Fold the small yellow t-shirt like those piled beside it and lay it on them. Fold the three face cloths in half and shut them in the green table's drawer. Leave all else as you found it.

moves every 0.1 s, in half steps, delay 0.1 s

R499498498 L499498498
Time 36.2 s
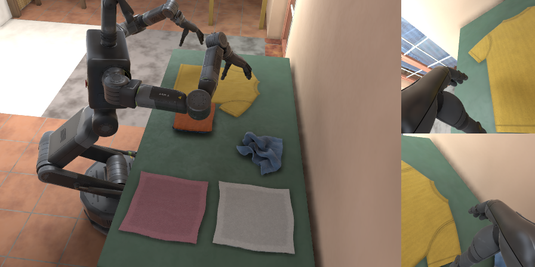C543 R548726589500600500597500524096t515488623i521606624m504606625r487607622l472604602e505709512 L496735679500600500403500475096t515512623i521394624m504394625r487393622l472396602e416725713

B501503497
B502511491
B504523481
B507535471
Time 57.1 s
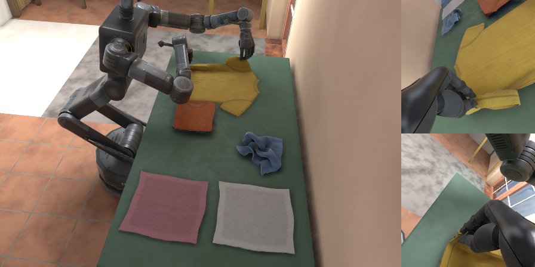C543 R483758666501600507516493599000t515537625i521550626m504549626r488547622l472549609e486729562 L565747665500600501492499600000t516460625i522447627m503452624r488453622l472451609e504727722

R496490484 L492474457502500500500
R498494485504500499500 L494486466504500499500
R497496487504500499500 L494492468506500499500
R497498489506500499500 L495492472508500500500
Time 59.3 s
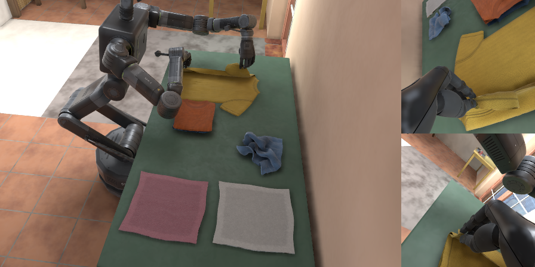C543 R482756655505596528515472595000t515537625i522550626m504549626r488547622l472549609e472735543 L562746639499598519498481598000t516460625i522447627m503452624r488453622l472451609e509719700

R496504483511500499500 L494520466508502500500
R496506484509500498500 L493522469506502499500
R495508486506500499500 L492524473506504499500
R497510489506500499500 L492526473506504499500
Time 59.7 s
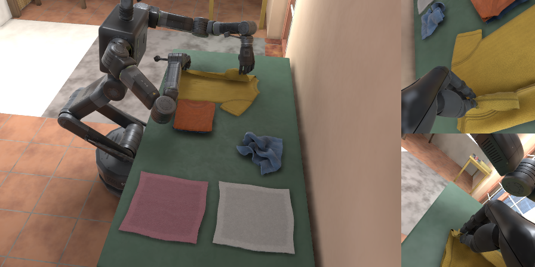C543 R481758652505594534515466593000t515537625i522550626m504549626r488547622l472549609e466738538 L561751633500597524500476597000t516460625i522447627m503452624r488453622l472451609e508719693

R497508487508502500500 L494524474506502499500
R497508487509500498500 L494524474506502499500
R497508487507500498500 L494522474506502499500
R497510489506500499500 L494522474506502499500
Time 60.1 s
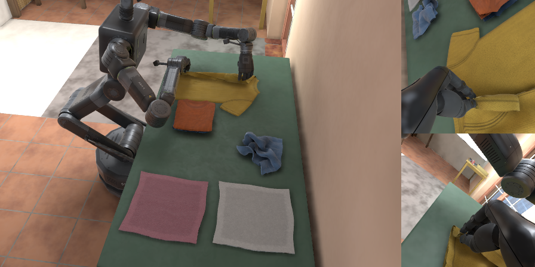C543 R481760649506592538515461591000t515537625i522550626m504549626r488547622l472549609e462739534 L560755628500596528501472596000t516460625i522447627m503452624r488453622l472451609e508719688

R496508491506500499500 L494522476504502499500
R498504493504500499500 L495514486
hold
L500498502500500500500
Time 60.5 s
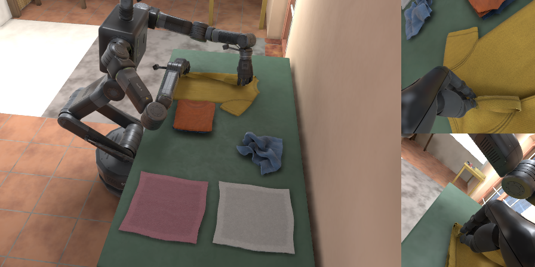C543 R481761647507591542515458589000t515537625i522550626m504549626r488547622l472549609e458739531 L560759624501595531502469595000t516460625i522447627m503452624r488453622l472451609e507719683

hold
L498496501
hold
hold
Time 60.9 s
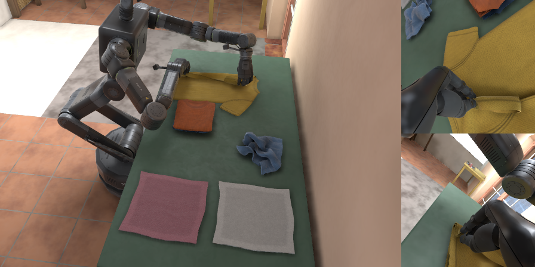C543 R481761647507591542515458589000t515537625i522550626m504549626r488547622l472549609e458739531 L560759624501595531502469595000t516460625i522447627m503452624r488453622l472451609e507719683

R499500506
hold
hold
hold
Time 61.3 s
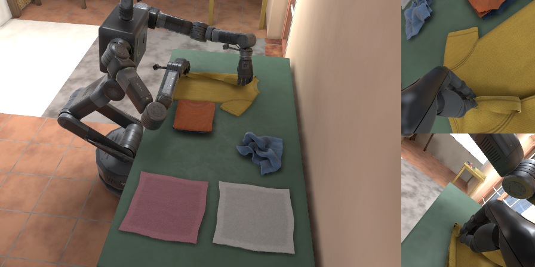C543 R481761648507591542515458589000t515537625i522551626m504549626r488547622l472549609e458740531 L560759624501595531502469595000t516460625i522447627m503452624r488453622l472451609e507719683

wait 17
R499500506 L498502501
R500502510 L498506501
R499504512 L498508501
R499502512 L500506502
R499502512 L498506501
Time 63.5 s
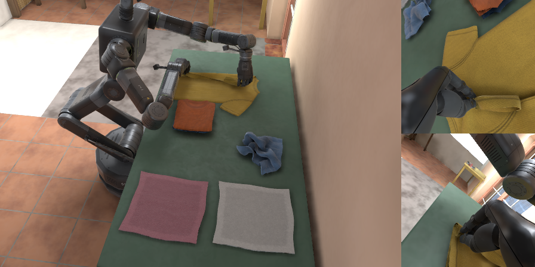C543 R481762650507591542515458589000t515537625i522551626m504549626r488547622l472549609e459741533 L560761624500595531502469595000t516460625i522447627m503452624r488453622l472451609e507720683

R499504512 L497506503
R499504512 L497508503
R500502510 L499506504
R500502508 L498504501
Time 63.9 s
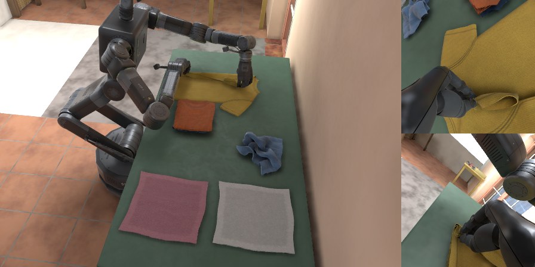C543 R482763652507591542514458589000t515537625i522551626m504549626r488547622l472549609e460742535 L560763624500595531502469595000t516460625i522447627m503452624r488453622l472451609e506721683

R499500504
hold
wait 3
L499498506
hold
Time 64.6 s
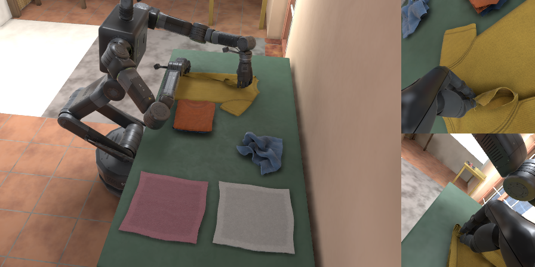C543 R482763652507591542515458589000t515537625i522551626m504549626r488547622l472549609e461742535 L560763624501595531502469595000t516460625i522447627m503452624r488453622l472451609e506721683

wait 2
L500498502
Rt507546473i496474486m501487492r500502500l500501500 Lt506457473i496529485m502509495r500499500l500499500
R498500500t503528486i499491495m500499496r499508500l497508501 L499498498t503475487i498514493m501498499r499491501l498493501
R497500497t501500497i499511500m500515499r499519501l499516501 L497498495t500504498i499491500m501484501r499481501l499483501e501490494
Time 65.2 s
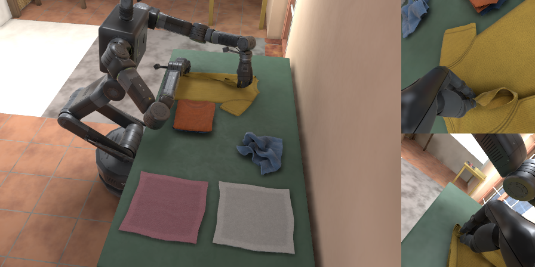C543 R482763652507591542515458589000t515537625i522551626m504549626r488547622l472549609e461742535 L560763624500595531502469595000t516460625i522447627m502452624r488453622l472451609e506721683

R497498495t500484499i499515499m499520500r499522501l500523500 L497496495t499519500i499483500m501478502r499480500l500477500e501486494
R497498495t500480500i498519499m500517500r501514500l502517499 L497496495t499524501i499479499m501482501r501483499l502483499e501486496
R497498495t499482501i499516499m500512500r501509499 L497496495i500486498m501488500e501488494
R497498495t499493501i500508500r501505499l501504499 L498498493t500507501i500496499m501495500r501495500l501496499e501490494
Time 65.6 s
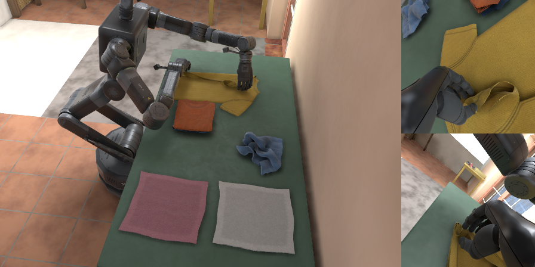C543 R482763651507591542515458589024t516527624i521565625m504567625r487568623l471571610e460742534 L560763623500595531502469595026t515472624i521431627m503432625r487433622l471429610e506719682

R499498496i500501500m500502500 L498496493r500498500e502490492
R499500496t500497501 L498496493t500499500e499492494
R497500495i500499500 L497496495i500501500e499490494
R496498493 L496496493e499490494
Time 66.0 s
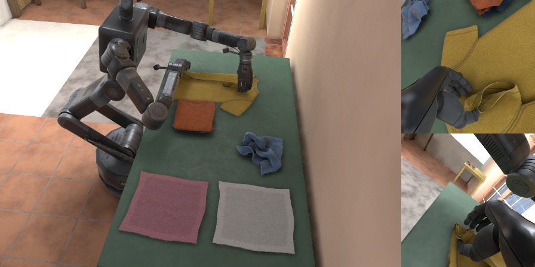C543 R481763650507591542515458589034t515523624i521573625m504573625r488573622l472575609e459741533 L560763622500595531502469595037t515480625i521427625m504427625r488428622l472425609e507717681

R497494489t500495500 L494490490498500500500e501488494
R496490484498500500500t500495500 L493486486496500499500e501490496
R496486483t500496500 L493482486496500499500e501488496
R498480483496500501500t500500501 L493480488494500501500e501490502
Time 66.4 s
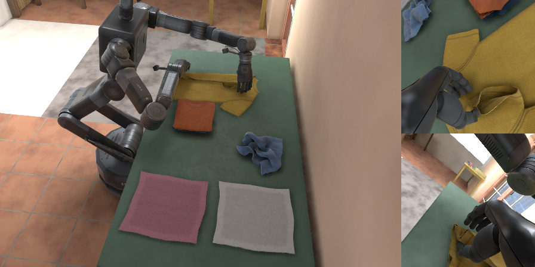C543 R481762647507591541515458590038t515520624i521572625m504572625r488573622l472575609e457739531 L559762619501595530502470595037t515479624i521428625m504427625r487427622l472425609e507715681

R502470484491502502500t500502500 L489470493490498500500
R504460483487502503500t500503500 L488462499488496499500
R506456483485504502500 L485456501485494501500
R506456483485504502500e523452497 L485458501485494501500
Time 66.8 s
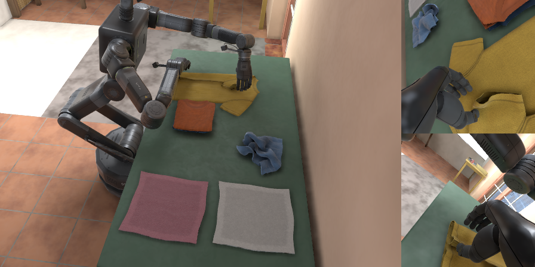C543 R481756642506593535516464592037t515520624i521572625m504572625r488573622l472575609e460732529 L557755617501597523500477597037t515479624i521428625m504427625r487427622l472425609e508714686

R506456483485504502500 L484458500485496501500
R506456483485504502500 L484458498485496501500
R506458485485504502500 L486458499485494501500
R505462487487502503500 L487464501488496499500
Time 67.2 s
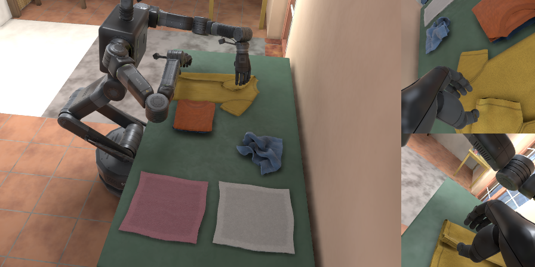C543 R483749638505596526519473594036t515521624i521572625m504572625r488573622l472575609e463725528 L555748616500599514498486599037t515479624i521428625m504427625r487427622l472425609e509714691

R502478492 L491478502
hold
hold
hold
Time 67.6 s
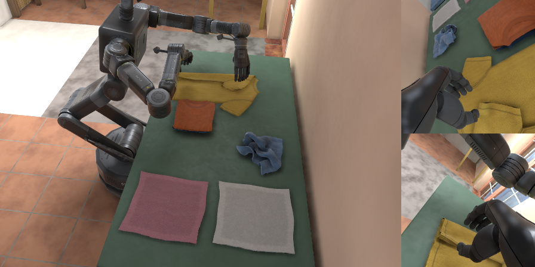C543 R484744636504598521520479596036t515521624i521572625m504572625r488573622l472575609e465721529 L553744616500600509496491600037t515479624i521428625m504427625r487427622l472425609e509714694

R494492476496502499500 L487482495496500501500
R488488448494506501500 L475466486490502500500
R486484431491508502500 L465456481486502499500
R485486428491506502500 L464458479485504501500
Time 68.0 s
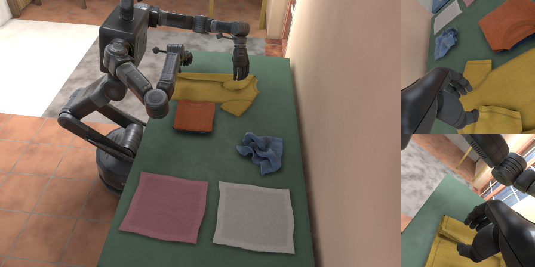C543 R482743629504598518523481596036t515521624i521572625m504572625r488573622l472575609e458718523 L550740613500600505496495600037t515479624i521428625m504427625r487427622l472425609e509714695

R487484429491506502500 L465458481485504501500
R489484429493506502500 L467458482485504501500
R486486431491506502500 L469458484485502501500
R486486433491506502500 L469460484487502501500
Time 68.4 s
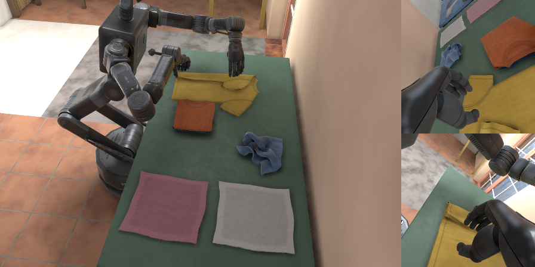C543 R480740614504599513527487595036t515521624i521572625m504572625r488573622l472575609e444713514 L544732609500600495499505600037t515479624i521428625m504427625r487427622l472425609e509715696

R491490430491506502500 L466464486489504501500e499494504
R493494428493508502500 L466472488492504500500
R495498427493508502500 L466476488494504501500
R495500427493508504500 L466478488496504501500
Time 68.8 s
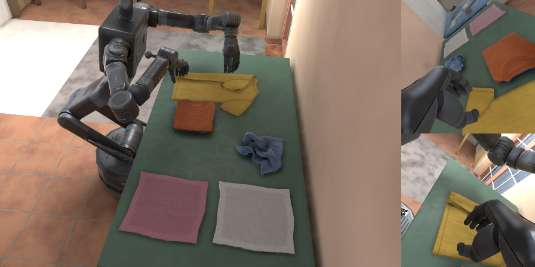C543 R478738599503600508532492594036t515521624i521572625m504572625r488573622l472575609e427709509 L537725605500599488501512599037t515479624i521428625m504427625r487427622l472425609e509714697

R497498427491506504500 L466476488496504501500
R495496427491506502500 L467476490494504499500
R495496427491508502500 L466476489494504499500
R496498431493508502500 L467478490496504501500
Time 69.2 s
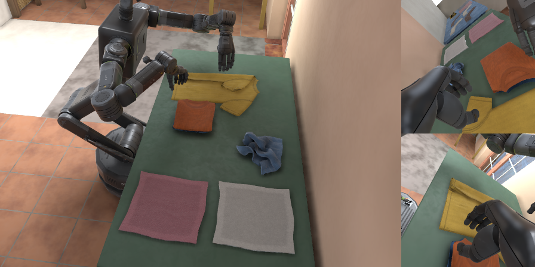C543 R478738583502600502537497593036t515521624i521572625m504572625r488573622l472575609e414705507 L531721602499599484504516599037t515479624i521428625m504427625r487427622l472425609e509714696

R496498456 L479484493498502501500
hold
hold
L499500504
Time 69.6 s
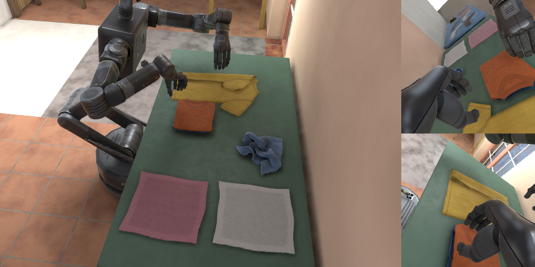C543 R477738575501600500539499592036t515521624i521572625m504572625r488573622l472575609e409704508 L527719600499599483505517598037t515479624i521428625m504427625r487427622l472425609e509713696

R500498502
R519498497 L484506506
R555500485 L462518513502500499500
R583502479498498501500 L446532520504502499500
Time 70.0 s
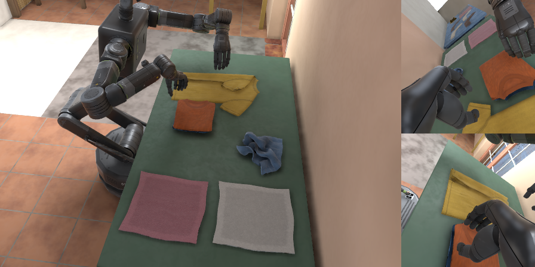C543 R478738575501600500539500592036t515521624i521572625m504572625r488573622l472575609e410704507 L526719601499599483505517598037t515479624i521428625m504427625r487427622l472425609e509714696

R596502476e581520506 L439536520506502499500
R596502476500496500500 L438536520506502499500
R595500474 L435534521506502499500
R593502475 L437534522506502499500
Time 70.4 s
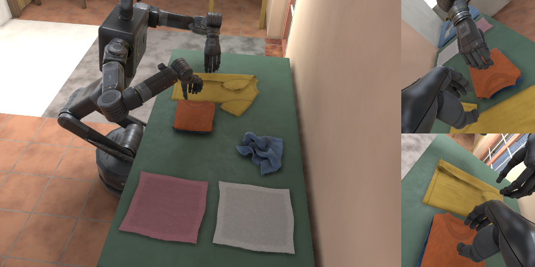C543 R499739569499600500537500593036t515521624i521572625m504572625r488573622l472575609e430710510 L514727605500599487506513599037t515479624i521428625m504427625r487427622l472425609e508721703

R593502475498498500500 L439534520506502499500e497514520
R594508486498496500500 L437538513506502499500
R596518503499496498500 L433544504506500499500
R599526516499496498500e586510544 L430548493506500501500
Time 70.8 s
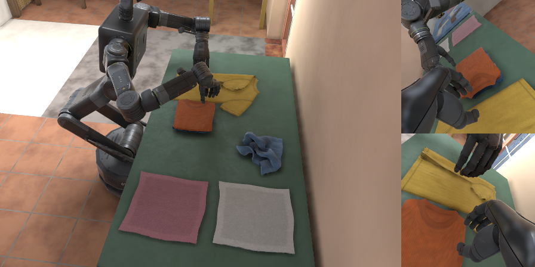C543 R516741565499600500536500593036t515521624i521572625m504572625r488573622l472575609e443712514 L503734608500600491507509599037t515479624i521428625m504427625r487427622l472425609e508723705

R600530520499496498500 L428550491506500501500
R600530520499496498500 L431550489506500499500
R600532522498496500500 L430552491506500499500
R584530521498496500500 L440546492506500499500
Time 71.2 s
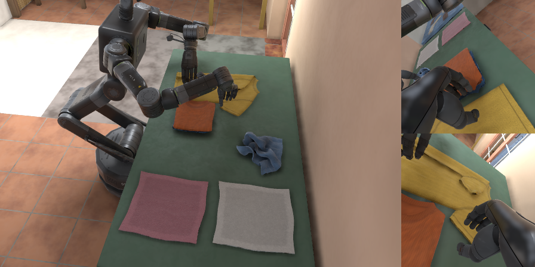C543 R539748569499600500533500594036t515521624i521572625m504572625r488573622l472575609e465715527 L487746606500600496507504600037t515479624i521428625m504427625r487427622l472425609e506729701

R555528518500496498500 L459538492
R532526514 L475530492
R523526514 L482528491
R523528516499498498500 L483526492502500500500
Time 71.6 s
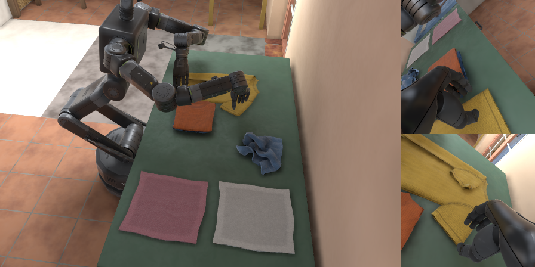C543 R550753571499600500531500595036t515521624i521572625m504572625r488573622l472575609e471716534 L480753604500600499507501600037t515479624i521428625m504427625r487427622l472425609e505732699

R525530516 L483528492
R519522513 L487522495
hold
hold
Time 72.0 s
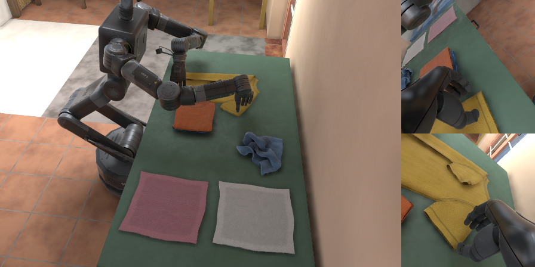C543 R555759574500600500530500595036t515521624i521572625m504572625r488573622l472575609e476718539 L477759602500600500507500600037t515479624i521428625m504427625r487427622l472425609e504735697

hold
hold
R500504502 L500504502
R499510504 L499510504
